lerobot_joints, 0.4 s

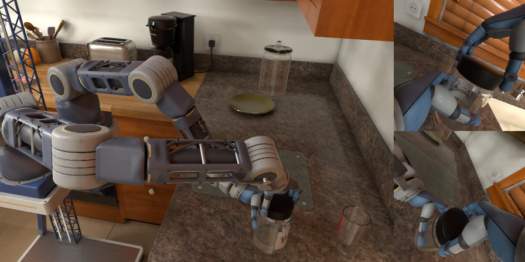R joints 36 78 75 62 -51 50 -36, 875 -132 144, 0 1 -100, 64 77 1, 76, tips 10 -5 104, 18 83 105, 3 83 105, -11 78 102. L joints -23 71 -12 84 -16 -56 99, 878 -132 76, 36 -90 -26, -93 -37 0, 78, tips 12 6 104, 17 -86 105, 3 -82 105, -11 -82 102. Torso joints 672. Camera 785 -691 674, -17 84 -52, 98 20 2
{"right_j1.pos": 36.3, "right_j2.pos": 78.0, "right_j3.pos": 74.8, "right_j4.pos": 62.2, "right_j5.pos": -51.0, "right_j6.pos": 50.1, "right_j7.pos": -35.7, "right_grip.pos": 94, "right_thumb_x.pos": 10.2, "right_thumb_y.pos": -5.2, "right_thumb_z.pos": 104.1, "right_index_x.pos": 17.8, "right_index_y.pos": 83.4, "right_index_z.pos": 104.7, "right_middle_x.pos": 3.3, "right_middle_y.pos": 82.6, "right_middle_z.pos": 105.1, "right_ring_x.pos": -11.1, "right_ring_y.pos": 77.8, "right_ring_z.pos": 102.0, "left_j1.pos": -23.1, "left_j2.pos": 71.1, "left_j3.pos": -12.3, "left_j4.pos": 83.5, "left_j5.pos": -15.6, "left_j6.pos": -55.8, "left_j7.pos": 99.1, "left_grip.pos": 96, "left_thumb_x.pos": 11.7, "left_thumb_y.pos": 6.3, "left_thumb_z.pos": 103.6, "left_index_x.pos": 17.4, "left_index_y.pos": -86.0, "left_index_z.pos": 105.0, "left_middle_x.pos": 3.3, "left_middle_y.pos": -81.6, "left_middle_z.pos": 105.3, "left_ring_x.pos": -10.7, "left_ring_y.pos": -82.2, "left_ring_z.pos": 102.4, "t1.pos": 672.4}

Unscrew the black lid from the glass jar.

{"right_j1.pos": 36.3, "right_j2.pos": 77.8, "right_j3.pos": 74.6, "right_j4.pos": 62.3, "right_j5.pos": -51.1, "right_j6.pos": 50.2, "right_j7.pos": -35.3, "right_grip.pos": 100, "right_thumb_x.pos": 12.4, "right_thumb_y.pos": -14.2, "right_thumb_z.pos": 100.7, "right_index_x.pos": 18.2, "right_index_y.pos": 97.1, "right_index_z.pos": 100.2, "right_middle_x.pos": 3.2, "right_middle_y.pos": 94.6, "right_middle_z.pos": 102.9, "right_ring_x.pos": -10.2, "right_ring_y.pos": 95.4, "right_ring_z.pos": 99.3, "left_j1.pos": -23.1, "left_j2.pos": 71.2, "left_j3.pos": -12.3, "left_j4.pos": 83.4, "left_j5.pos": -15.6, "left_j6.pos": -55.5, "left_j7.pos": 99.1, "left_grip.pos": 77, "left_thumb_x.pos": 10.5, "left_thumb_y.pos": -29.6, "left_thumb_z.pos": 103.7, "left_index_x.pos": 17.1, "left_index_y.pos": -65.9, "left_index_z.pos": 108.2, "left_middle_x.pos": 3.4, "left_middle_y.pos": -66.4, "left_middle_z.pos": 104.3, "left_ring_x.pos": -10.5, "left_ring_y.pos": -74.8, "left_ring_z.pos": 103.0, "t1.pos": 672.3}
